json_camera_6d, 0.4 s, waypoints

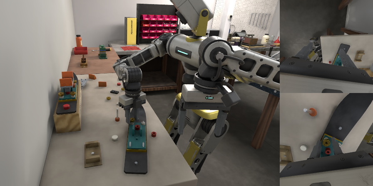R -35 117 846, -4 90 43, 79 -24 57, 34. L 158 98 506, -3 91 42, -100 -3 -1, 88. Base. Camera 514, 3 -91 -42
{"right": {"position": [-0.035, 0.117, 0.846], "rotation": [-0.617, -0.357, 0.701, 0.786, -0.236, 0.571], "gripper": 0.034}, "left": {"position": [0.158, 0.098, 0.506], "rotation": [-0.008, 0.420, -0.907, -0.999, -0.032, -0.006], "gripper": 0.088}, "base": [0.000, 0.000, 0.000]}

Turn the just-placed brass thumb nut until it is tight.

{"right": {"position": [-0.035, 0.117, 0.846], "rotation": [-0.990, -0.092, 0.103, 0.133, -0.414, 0.900], "gripper": 0.034}, "left": {"position": [0.158, 0.098, 0.505], "rotation": [-0.008, 0.420, -0.907, -0.999, -0.032, -0.006], "gripper": 0.088}, "base": [0.000, 0.000, 0.000]}
